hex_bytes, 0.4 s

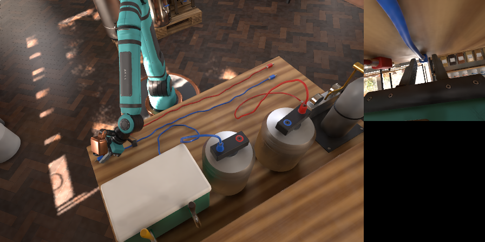R -445 876 443, -72 59 -37, 45 0 -89, 34. Camera 893, -8 82 57, 100 10 0

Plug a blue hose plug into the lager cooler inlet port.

805802802800800800FFF
